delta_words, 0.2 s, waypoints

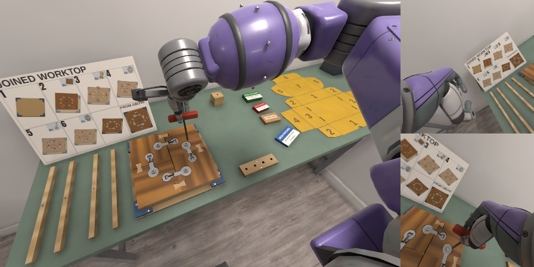R -65 312 343, 1 100 3, -23 -3 97, 13, tips 15 30 125, 20 58 126, 4 59 125, -13 58 122. L -495 96 77, 0 100 0, 38 0 -93, 12, tips 18 -28 106, 18 -66 108, 6 -43 74, -10 -40 65. Base. Head -22 49. Camera 505, 0 76 65, 100 0 0

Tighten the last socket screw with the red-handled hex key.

R up 1 tipaway 0 close 13t503518495i500486495m500499500r500498499 L right 0 open 1t500500501i500501500m500500499r500500499 E501500
